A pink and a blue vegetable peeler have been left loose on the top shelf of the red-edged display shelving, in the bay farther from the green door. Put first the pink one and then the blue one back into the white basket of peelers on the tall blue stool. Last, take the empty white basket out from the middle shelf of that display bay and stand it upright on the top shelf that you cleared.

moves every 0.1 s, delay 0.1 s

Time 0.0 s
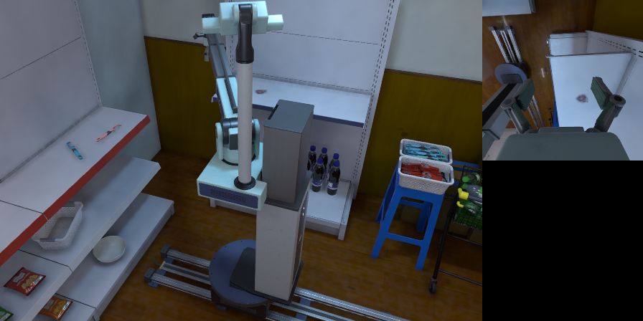C537 R453744828500600500535500594096e458693804

hold
R496501497500501500500
R489503492500504500500
R477506483500507501500
R466509474501511501500
R456512467501514501500
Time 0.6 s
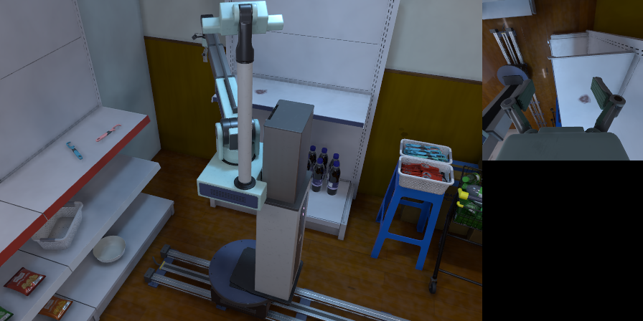C537 R451745827500600500538500593096e455693802

R450514462501516501500
R446515460501517502500
R445515459501517502500
R445515459501518502500
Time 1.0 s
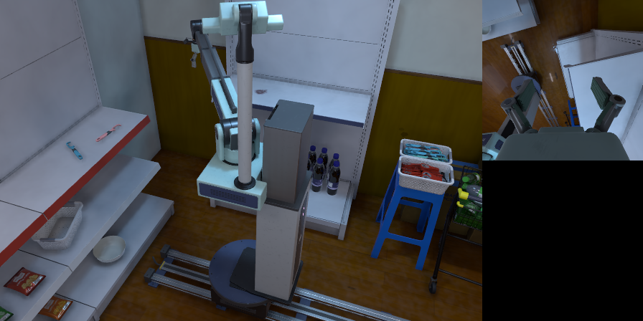C537 R435749815499600501554500584096e442697790

R445515459501518502500
R445515458501518502500
R445515458501517502500
R444515458501517502500
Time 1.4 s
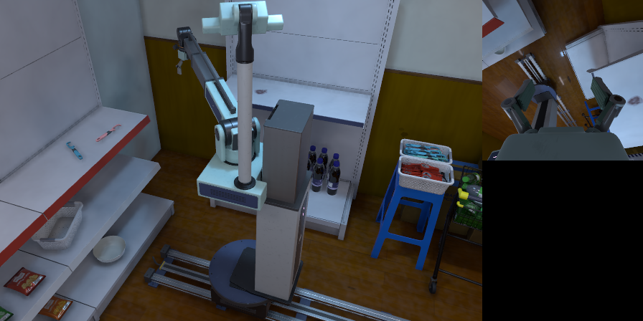C537 R419754803497600503568500573096e427702777

R444515459501518501500
R444515459501518501500
R445515459501518501500
R445515458502517502500
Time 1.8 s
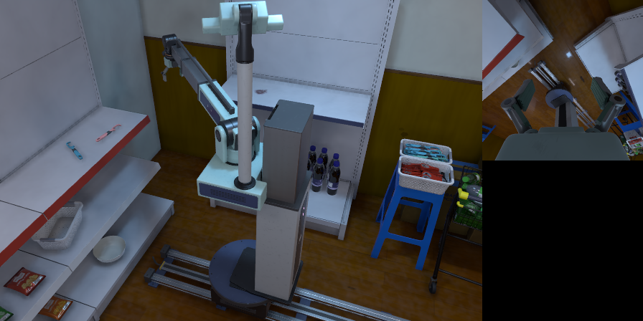C537 R400759789497600505581500558096e412706763

R445515458502517502500
R444514458502518501500
R444514459501518501500
R444515459501518501500
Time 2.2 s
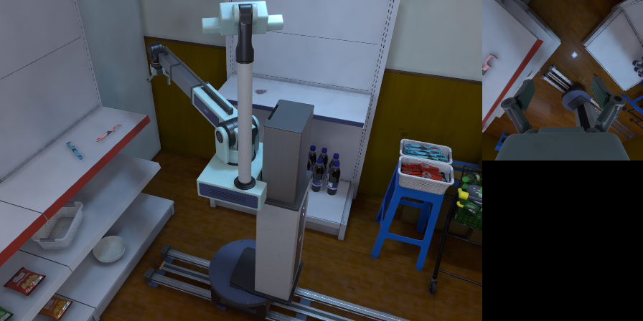C537 R380764774497600508592500539096e396711749

R445515458501517501500
R445515458502517501500
R445515458502518501500
R445515458502518501500
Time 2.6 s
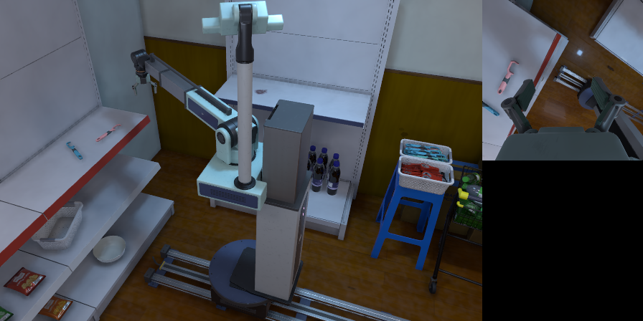C537 R362769760498599510598500519096e379715736

R445515459502518500500
R445515459502517500500
R444515459501518500500
R444515458501518500500
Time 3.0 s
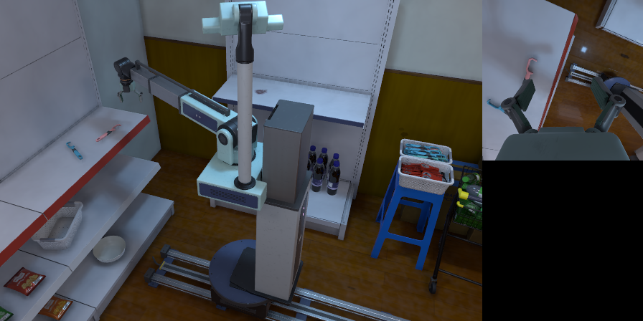C537 R344774747501599513600500499096e362720723

R445515458502518500500
R445515458502517500500
R445515458502517500500
R447515460501517500500
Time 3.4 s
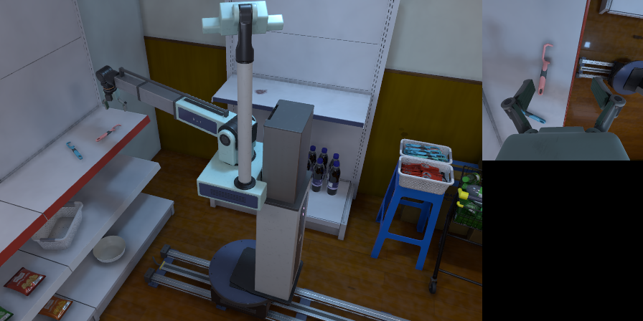C537 R325779733504599515598500478096e344724711

R449514462501516500500
R456512467501514500500
R465510473501511500500
R477506482501508500500
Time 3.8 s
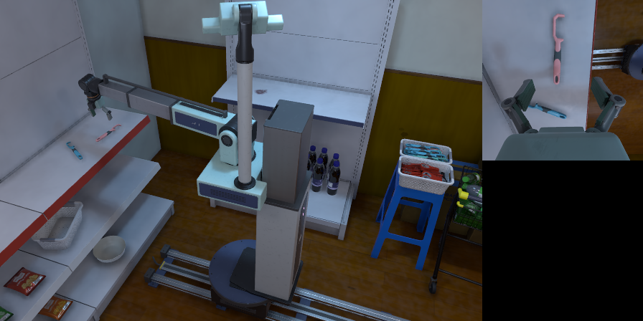C537 R308784720507599515592500461096e327728700

hold
hold
hold
hold
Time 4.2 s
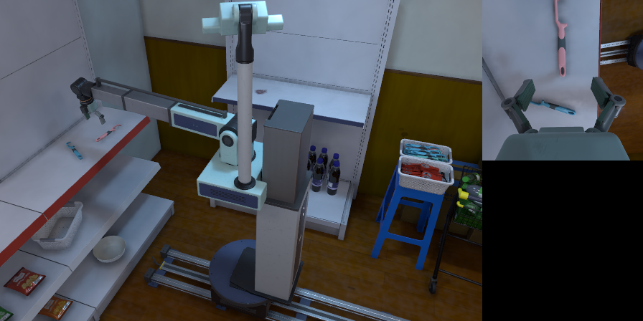C537 R303785716508598516589500454096e320730696

R502506505
R505513510
R509522519
R512530524
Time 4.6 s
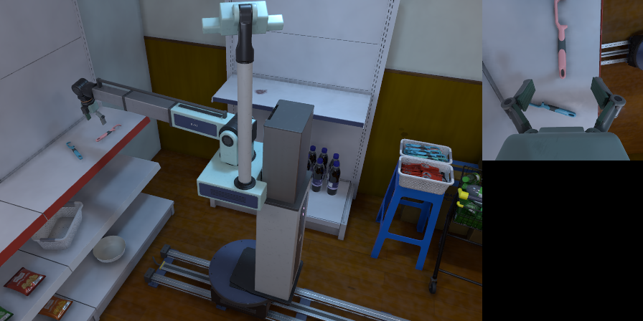C537 R304788718508598516589500454096e321731697

R513538527
R513544525500501500500
R509541519
R507536512
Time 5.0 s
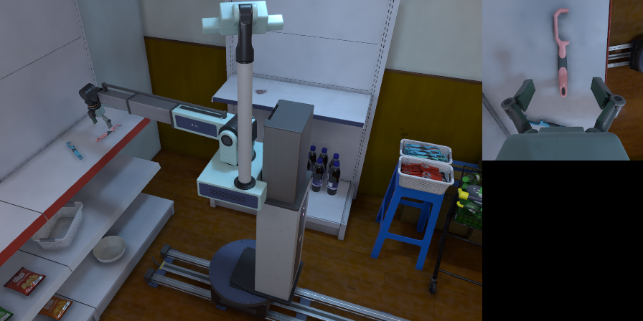C537 R307798725508598516589500454096e324741704

R503528507
R502522503
R500513501
hold
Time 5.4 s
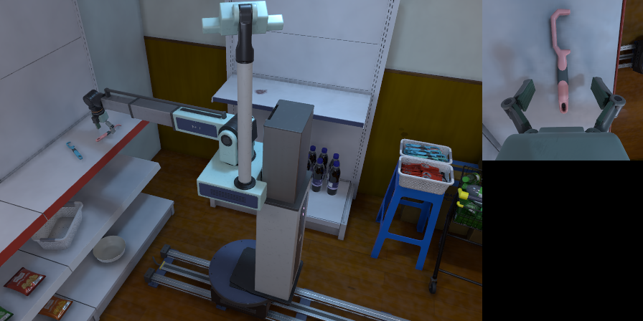C537 R309809728508598516589500454096e326750707

hold
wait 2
R500500500500500500460
R500500500500500500460
R500500500500500500460
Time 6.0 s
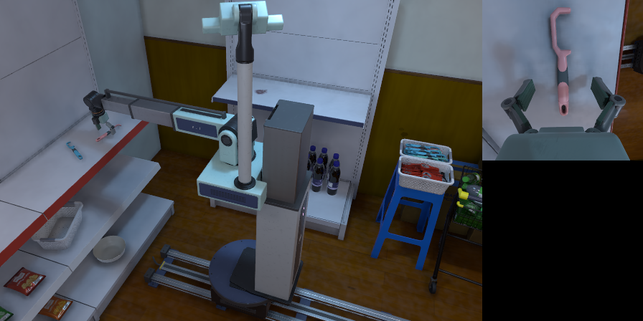C537 R309810728508598516589500454096e326752707

R500500500500500500460
R500500500500500500460
R500500500500500500460
R500500500500500500460
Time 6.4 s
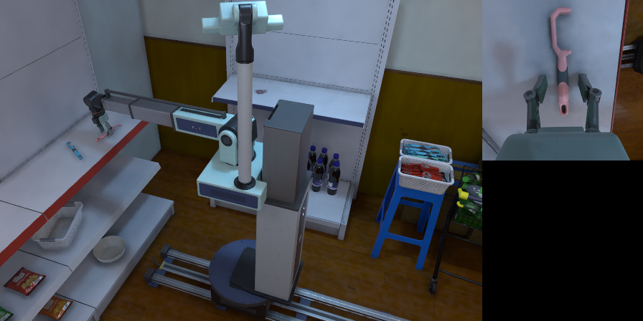C537 R309810728508598516589500454054e326752707

R500500500500500500464
hold
hold
R501496500
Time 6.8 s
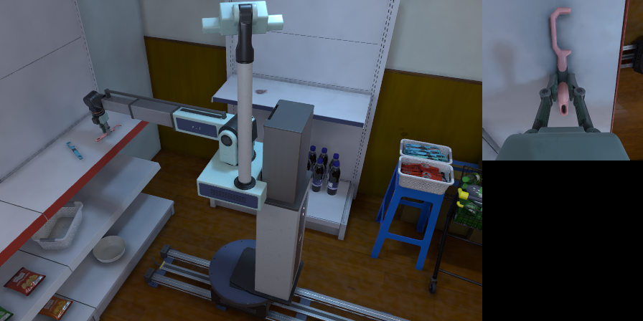C537 R309810728508598516589500454017e326752707

R501488500
R504476500500501500500
R509464499500503500500
R520457498500507500500
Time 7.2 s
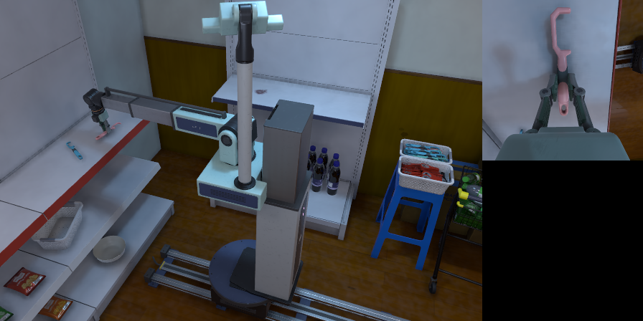C537 R309806728508598516588500453017e326749707

R534457497500512500500
R546462496500516500500
R555469495500519500500
R560475494500521500500
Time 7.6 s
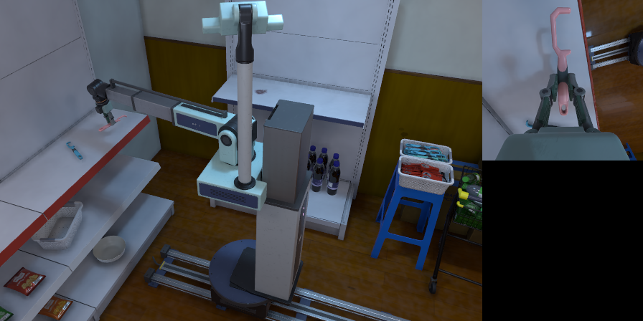C537 R318793727509598515583500444017e334737706

R563478494500522500500
R563479493500522499500
R563479494500522499500
R563479494500522499500
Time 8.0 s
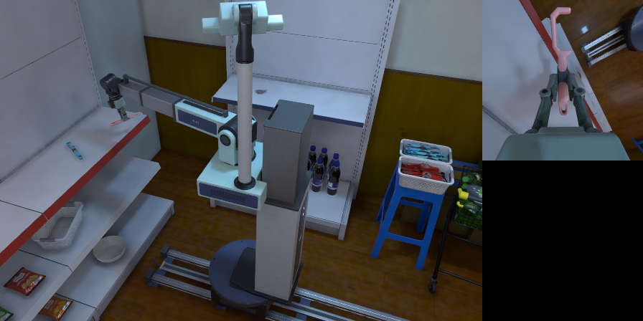C537 R341785725513598512565501424017e352730705

R563480494500522500500
R561480494500522500500
R557481494500521500500
R549484495499518500500
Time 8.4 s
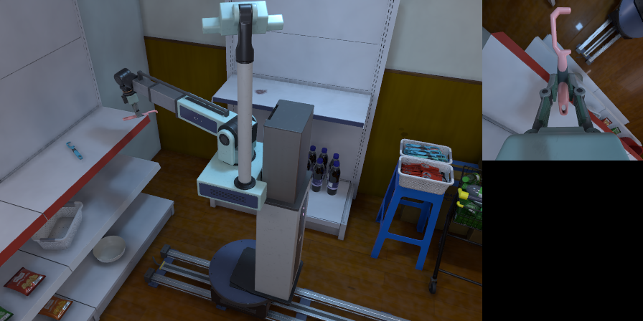C537 R361778723515599508544501410017e370724704

R539487496499514499500
R527491498500509499500
hold
hold
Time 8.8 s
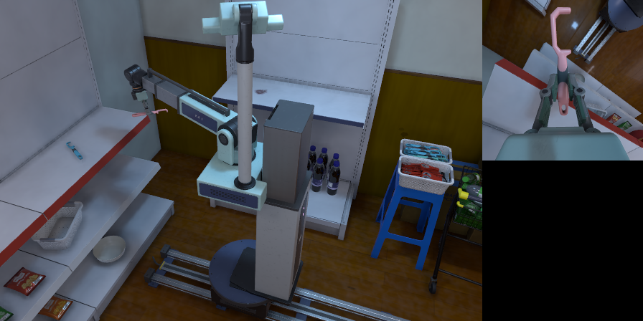C537 R373774722516599505530500405017e383720703

R502500500
hold
hold
B499500498
B495500493
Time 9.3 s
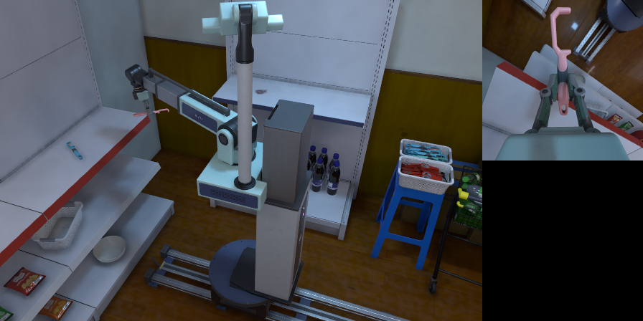C537 R375773722517598505529500404017e384720703

B489500484
B482500475
B476499467
B471498460
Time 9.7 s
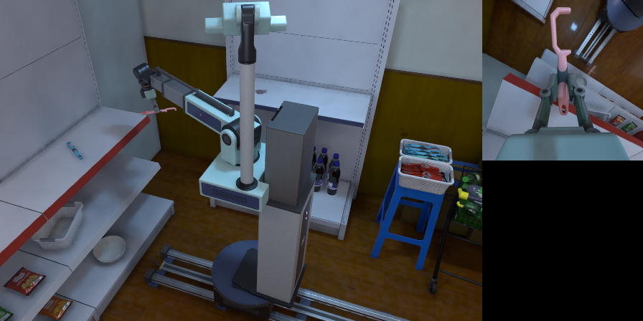C537 R387774727517598504523500403017e393720707

B466498453
B460496446
B454493440
B449490435
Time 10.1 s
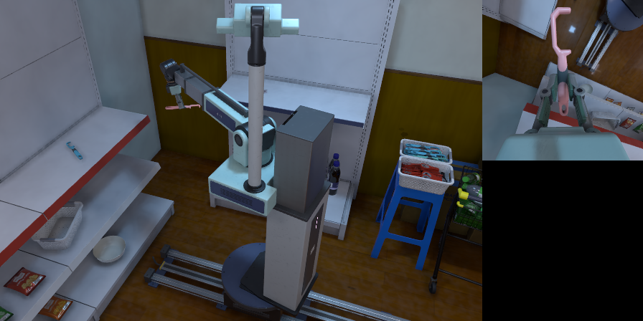C537 R422774739518598502508500400017e422720717

B446487430
B443483426
B440478422
B439474420
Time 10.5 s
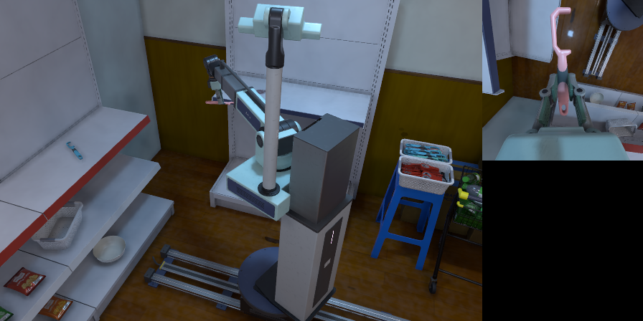C537 R470774749518598498489500401017e472720728

B439470418
B441466418
B443462418
B447459420
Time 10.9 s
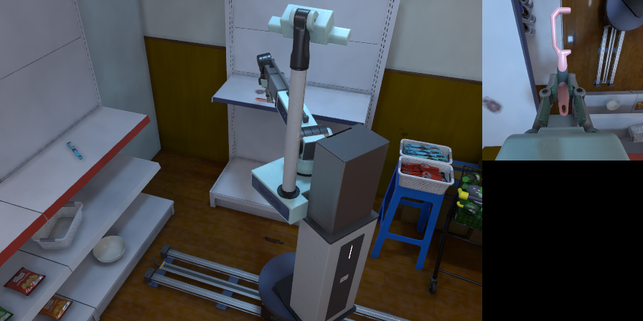C537 R548774752516598493462500407017e535720732

B451458421
B456457424
B462457428
B466459432
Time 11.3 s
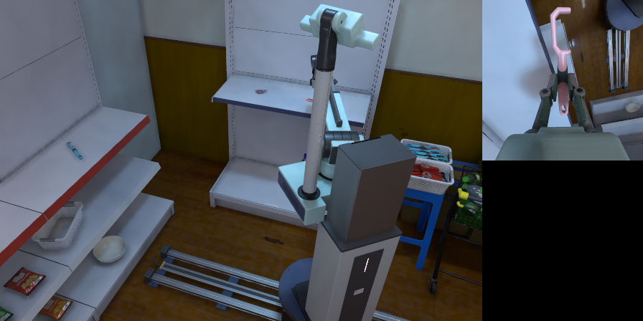C537 R616773745514598490442500419017e600720727

B471461437
B477464443
B482468450
B486472457
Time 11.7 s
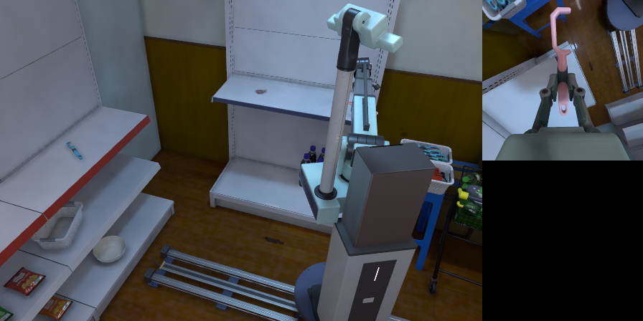C537 R663774734512598488429500430017e650720716

B489477464
B492482472
B495487480
B497492488
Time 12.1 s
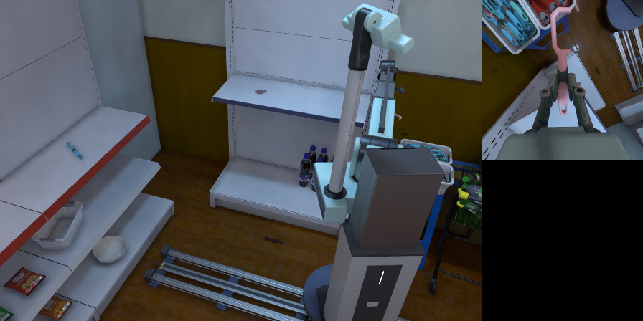C537 R693773724511598486421500438017e678720708

hold
hold
hold
hold
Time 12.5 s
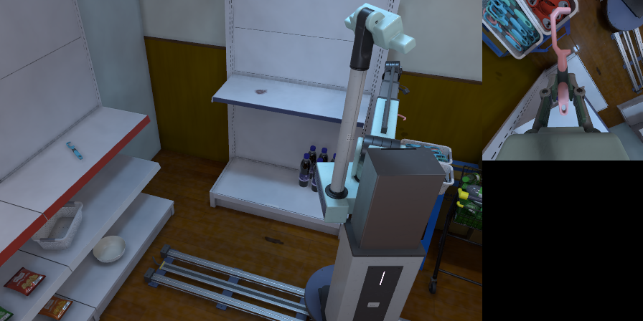C537 R698773722511598486420500440017e683720707

hold
R507505501500498500500
R515511502500496500500
R528521504500493500500
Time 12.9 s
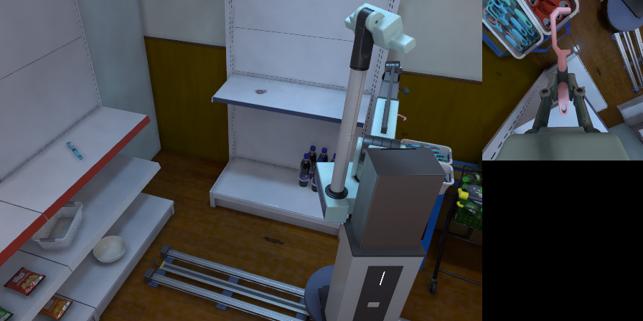C537 R698774722511598486420500440017e683720707

R537528506500490500500
R546534508500487500500
R551538508500486500500
R554540508500485500500
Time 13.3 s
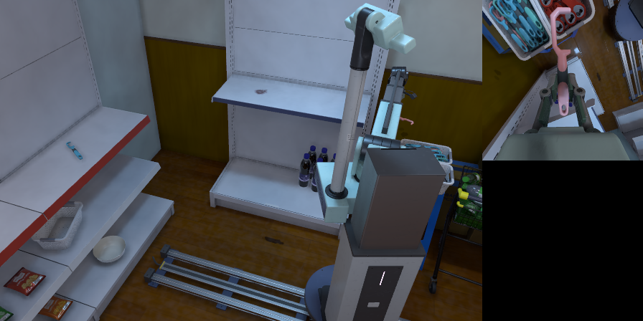C537 R711784724512598487428500430017e692727708

R555541508500485499500
R556541508500485499500
R556541508500485499500
R556541508500485500500
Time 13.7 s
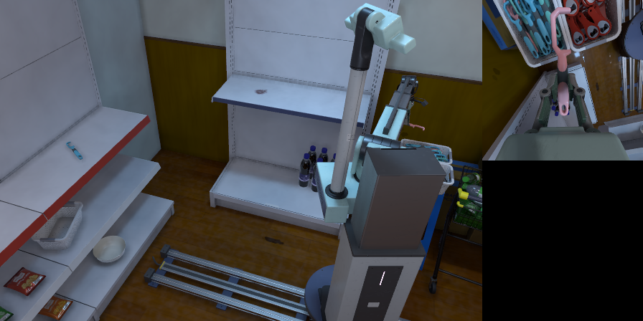C537 R729797727514598489441500419017e707738711

R555541509500485500500
R555542509500485500500
R555542508501485500500
R553544508501485500500
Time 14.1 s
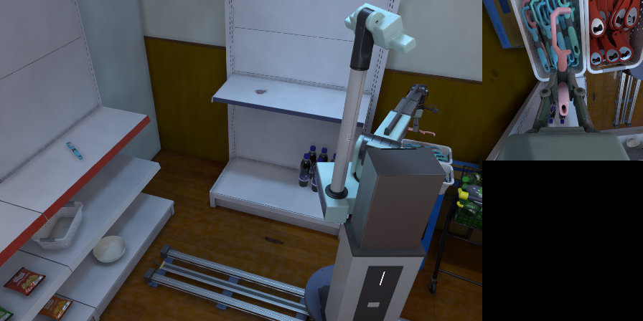C537 R747811730516598492456499410017e723750713

R550545507500486500500
R542549506500488499500
R533550505500491499500
R521546503
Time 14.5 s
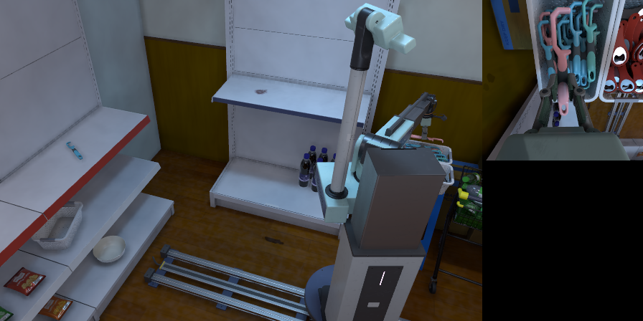C537 R763826732517598494470500405017e738764715

R512538501500497500500
R505528501
R502521500
R500513500
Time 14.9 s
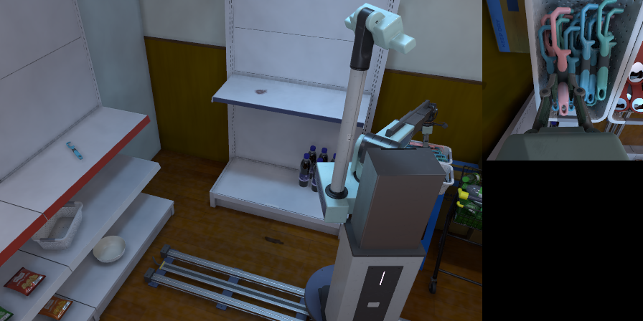C537 R768838733517598495474500404017e743776716

R500506500
hold
hold
R500500500500500500521
hold
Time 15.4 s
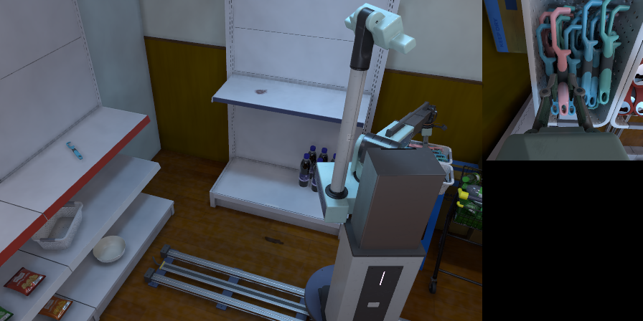C537 R768841733517598495474500404017e743779716

hold
hold
hold
hold
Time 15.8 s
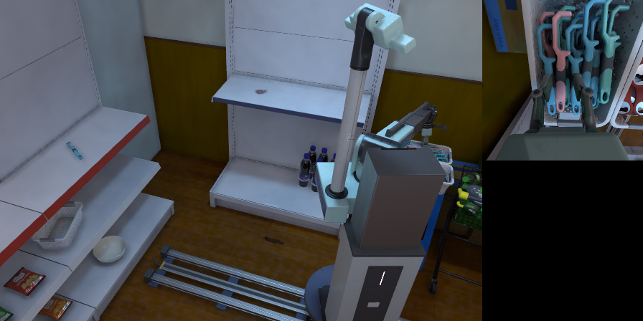C537 R768841733517598495474500404039e743779716

R500499500
R500491500
R499481500
R495467501500498500500
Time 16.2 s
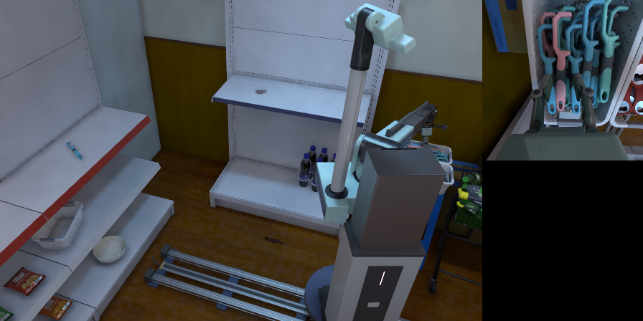C537 R768839733517598495474500404039e743778716

R490455501500495500500
R482447502500491500500
R474443503500487500500
R465445504500483500500
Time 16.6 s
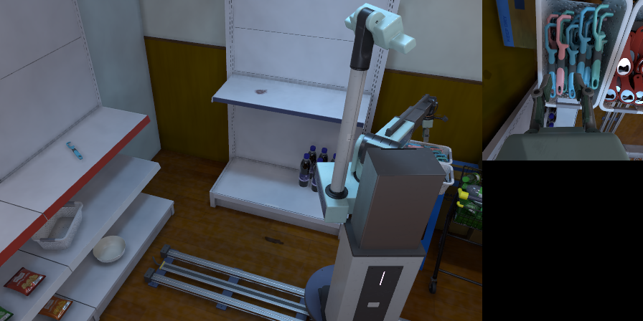C537 R764825733517598496480500402039e740767716

R460447505500480500500
R456448506500478500500
R454449506500477500500
R454449506500477500500
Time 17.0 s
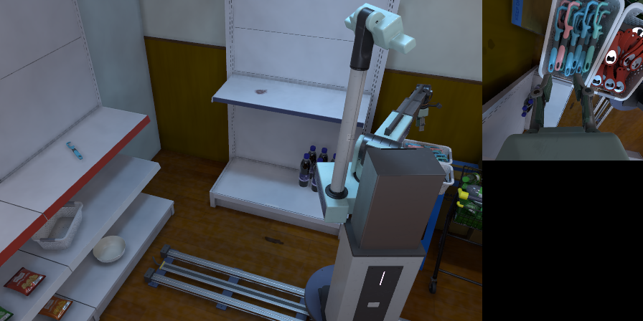C537 R751807735518598500502500400039e729751714

R454450506500477500500
R454450506499477500500
R454450506499477500500
R456452506500478500500
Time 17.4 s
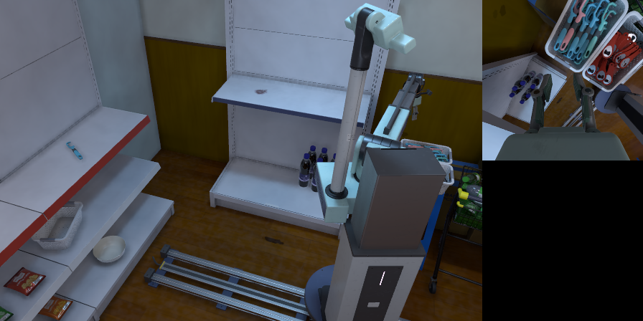C537 R738792737518598504525500403039e715736712

R460456505500480501500
R467464504500484501500
R475473503500488501500
R485484502500492500500
